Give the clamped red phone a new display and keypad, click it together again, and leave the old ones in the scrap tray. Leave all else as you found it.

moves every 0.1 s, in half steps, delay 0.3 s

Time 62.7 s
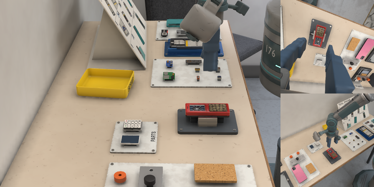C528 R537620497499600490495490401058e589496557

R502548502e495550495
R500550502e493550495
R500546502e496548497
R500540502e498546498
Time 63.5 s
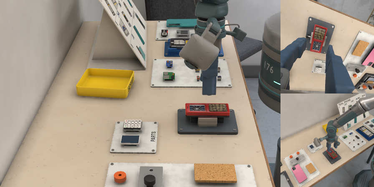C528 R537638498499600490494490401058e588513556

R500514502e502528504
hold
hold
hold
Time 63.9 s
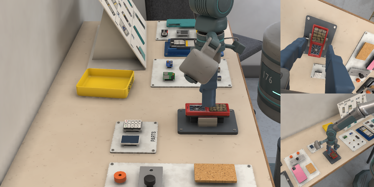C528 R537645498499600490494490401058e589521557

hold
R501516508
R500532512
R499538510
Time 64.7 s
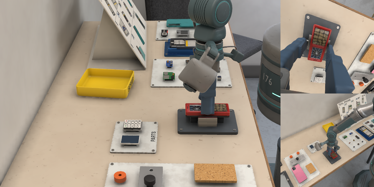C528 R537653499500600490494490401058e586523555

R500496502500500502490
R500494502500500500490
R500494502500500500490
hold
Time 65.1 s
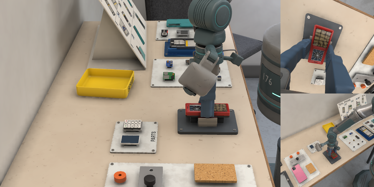C528 R537653500500600490495490401045e586523555

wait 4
R500484502
R500472502
R500462502
R503472504500500500500
R502484502
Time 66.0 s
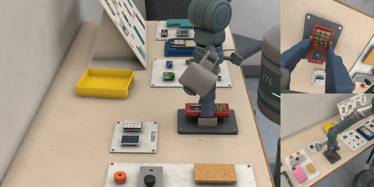C528 R536651500499600490494490401045e587522556

hold
hold
hold
hold
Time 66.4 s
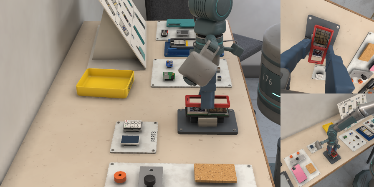C528 R537647500499600490494490401045e588521557

hold
R501496504
R501494506
hold
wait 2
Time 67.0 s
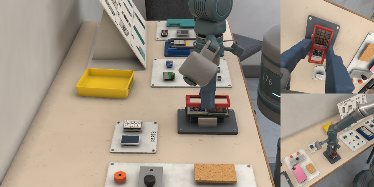C528 R537647500499600490494490401045e588521557

R501500474
R497502444
R496506420
R497508410
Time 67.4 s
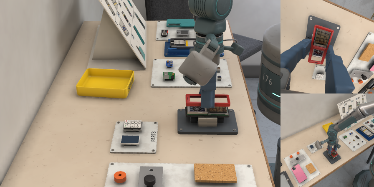C528 R537647498499599490494490401045e588521556

R497518412
R497532424
R496546452
R497552478498500500500
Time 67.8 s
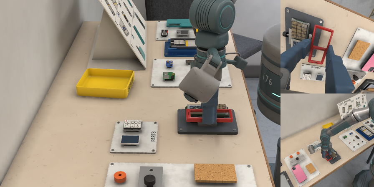C528 R536651477500600491494491401045e585530545

R501544494
R502528500498500500510
R502512504500500500509
hold
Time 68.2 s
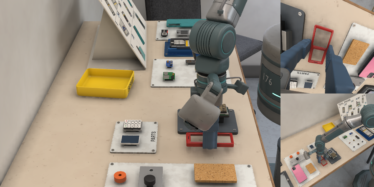C528 R535661472500600490494491401045e582538538

hold
hold
hold
hold
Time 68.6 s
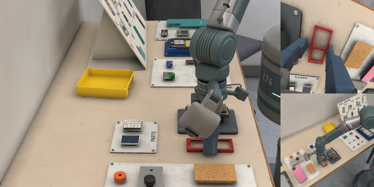C528 R535662472500600491494491401055e582539537

hold
R500472502
R499446504498500500492
R498430520
R495436539496500500500
R492454562494500501500
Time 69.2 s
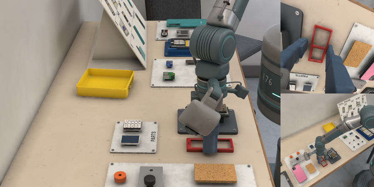C528 R535657472500600491494491401054e583537539

R489474580492500499500
R486488589492500499500
R487492587492500501500
R491494570494500501500
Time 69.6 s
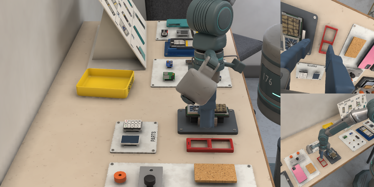C528 R533647487500599486494486401047e585527550

R495496552496500501500
R497498529
hold
hold
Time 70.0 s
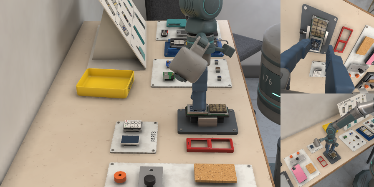C528 R531647499499598481495481402047e585521559

hold
hold
R500510502
R500522500
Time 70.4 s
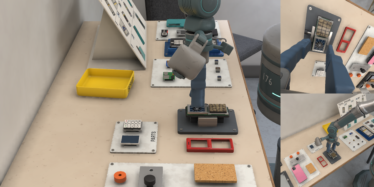C528 R531647500499598482494482402047e585521560

R500526502
R500520502500500500460
R501512506500500500460
R501502506500500500460
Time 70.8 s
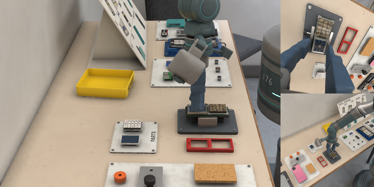C528 R531651500499598482494482402047e584523558

R501498506
R502498502498500500490
R502500502498500500490
R502500502500500500490
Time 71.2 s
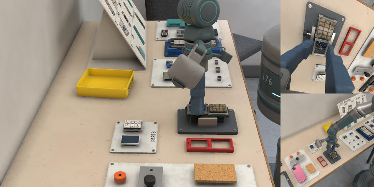C528 R531652501499598482494482402038e583523558

hold
hold
hold
hold
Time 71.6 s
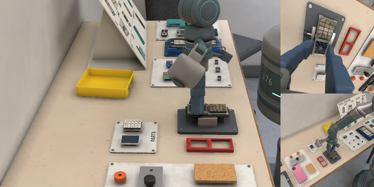C528 R531652501499598482494482402037e583523558

R500490502
R502480502
R502472502
R502474502
R500482502
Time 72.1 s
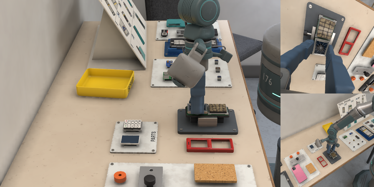C528 R531651501499598482494482402037e584522559

hold
hold
hold
R495498527502500500500
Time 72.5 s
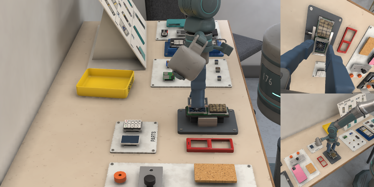C528 R531647501499598482494482402037e585521560

R490500557504500499500
R486502582506500499500
R486506594508500501500
R485520590510500500500
R488534577508500501500
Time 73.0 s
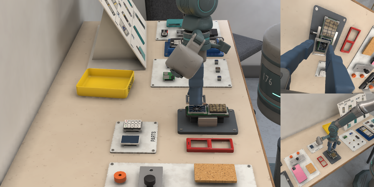C528 R529648509499599484494484401037e584520564

R491548550506500499500
R497552525
R501542508
R502526502500500502510
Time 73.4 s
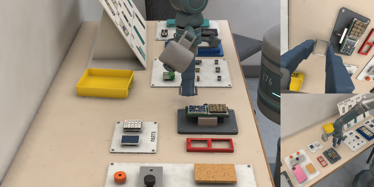C528 R526655527500599489494489401037e580521568

R502512502500500502507
hold
hold
hold
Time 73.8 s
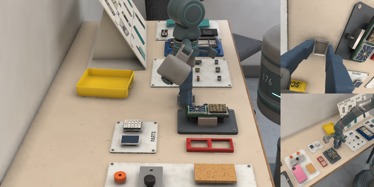C528 R526662528499599490494490401037e577524566

hold
hold
hold
R500474500
R502448498498500500496
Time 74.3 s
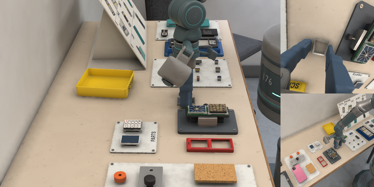C528 R526662528499600490494490401045e577524566

R504434487
R510436470499500496500
R515454444498500488500
R522474424495500480500
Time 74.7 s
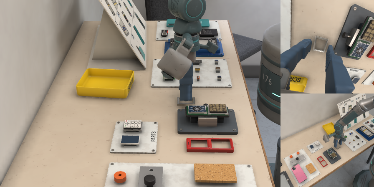C528 R526653527499599490494490401040e581520568

R525488416493500479500
R525490420493500481500
R521494436496500484500
R516496453496500488500
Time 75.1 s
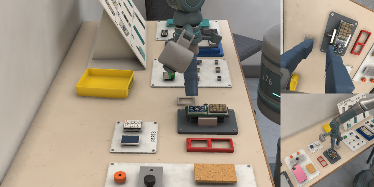C528 R530647512510599487493488401041e582522563

R507496477
R503498493
hold
hold
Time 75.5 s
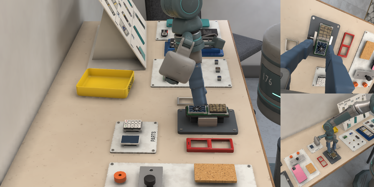C528 R533646501519597486492487401041e580526558

R500510502
R502522502498502500500
R502528502
R503522504500500500488
R501512506
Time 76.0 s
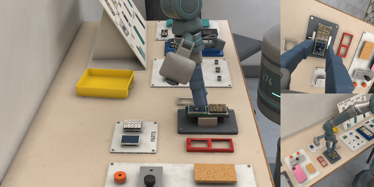C528 R533648501519597485492487401041e579527558

R501502506
R501500506
R500496502
R500482502
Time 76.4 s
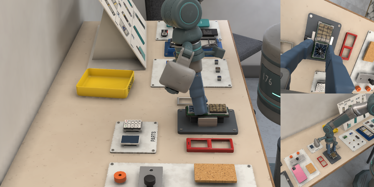C528 R533652501519597485491486401036e577528557

R502466502498500500497
R503470504498500500497
R503486504500500500497
R500498502500500500497
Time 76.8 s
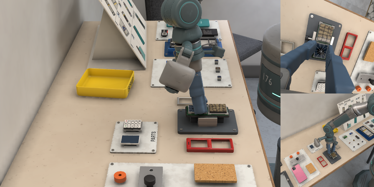C528 R533650502519597485491486401031e579526558

R500498500500500500497
R499498504500500500497
R486496516500500502500
R468498531501500504497
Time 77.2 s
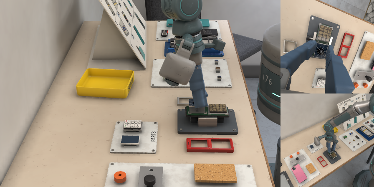C528 R533648502519597485491486401031e579526558

R449498550503500506500
R435500563503500506500
R428498570503500508500
R428498571503500510500
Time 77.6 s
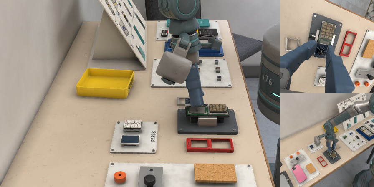C528 R527648508516598486492487401031e577526561

R427498569505500509500
R427500569505500507500
R427500569505500507500
R427500571503500510500
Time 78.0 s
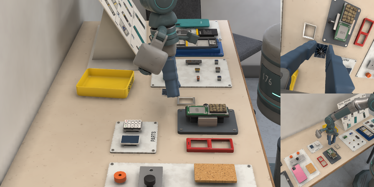C528 R513648520512598487492488401031e571528567

R429500568503500510500
R428498568505500509497
R428498568505500509500
R432502565503500508500
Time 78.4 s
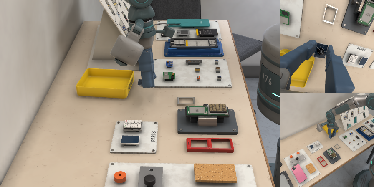C528 R497648535507599490493491401031e564531573

R448512551503500508500
R468522532
R486514514502500504497
R498504504502500502497
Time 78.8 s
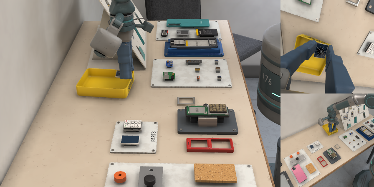C528 R481649549502600493493493400031e558536578

hold
hold
R502498500
hold
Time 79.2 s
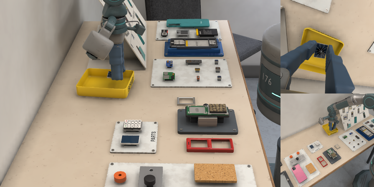C528 R478652552500600494494494400031e556537579

R502498498
hold
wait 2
R504514500500502500500
R506532501500504500500
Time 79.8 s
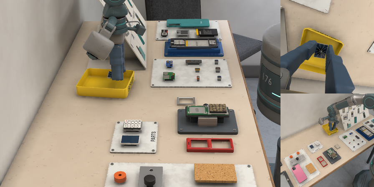C528 R478652552500600494494494400031e556537579

R506536501500504500497
R504528501500502500510
R502514500
hold
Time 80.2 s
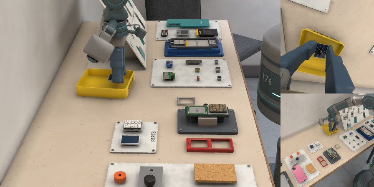C528 R479658552500600494491494401031e555540578

hold
hold
hold
R502470498
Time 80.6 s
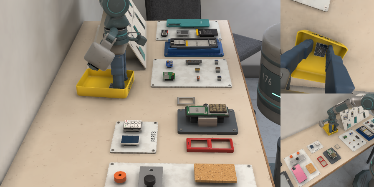C528 R479660552500600494491494401041e554541578

R503442492
R508436469498500500500
R512452444495500497500
R513472419493498495500
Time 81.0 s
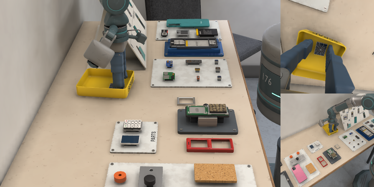C528 R479654551500600494491494401041e556538578

R514488405493498495500
R518498400493500495500
R517498400491500495500
R517498402491500495500
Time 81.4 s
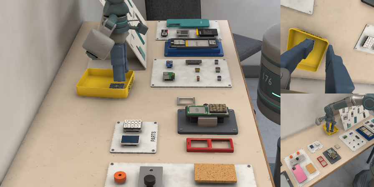C528 R481648535502599490492490401041e558538572

R516496400491500495500
R517498400491500493500
R517496401491498494500
R514498402491498496500
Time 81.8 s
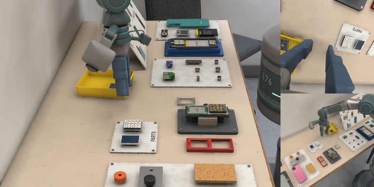C528 R485647514506599485491486401041e558543563

R514498402491500496500
R516498403491500496500
R517502409491500496500
R512518436493500495500
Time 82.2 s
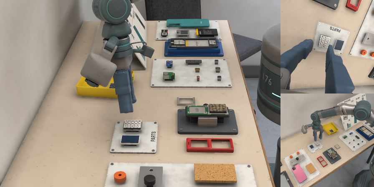C528 R488647489511597479491480402041e557552553

R507532464
R503524487
R502506498
hold
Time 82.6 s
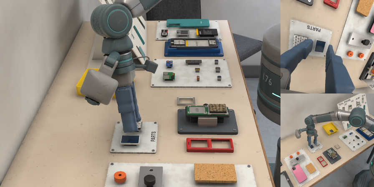C528 R490653477514596476491477403041e555562546

hold
hold
hold
hold
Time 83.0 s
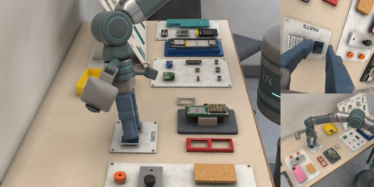C528 R490653477514596475491477403041e555563546

R501496506
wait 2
R502496502
hold
R505502503
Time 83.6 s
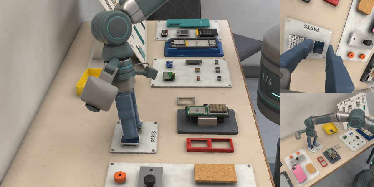C528 R490653477514596475491476403041e555562546

R507514505
R508522507
R503522505500500502500
R501514506500500502487
hold
R501498506
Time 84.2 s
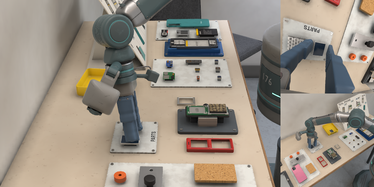C528 R491657478513596476491477403041e555563546

R501496506
R503488503
R502470502
R502464502
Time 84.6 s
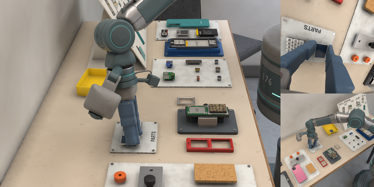C528 R491658478513596476491477403032e555562546

hold
hold
hold
hold
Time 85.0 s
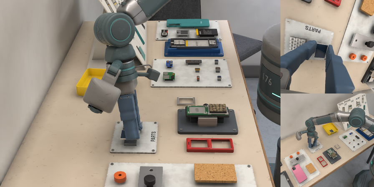C528 R491653478513596476491477403032e556560547

R505476505
R512460510
R536462523500500502500
R559482534504500501500
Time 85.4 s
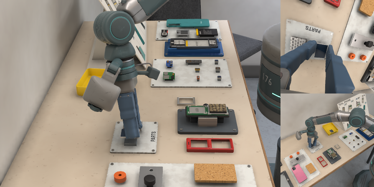C528 R491652478513596476491477403032e556559547

R577490545507500503500
R586496549507500503500
R589496553507500503500
R591498553509500502500
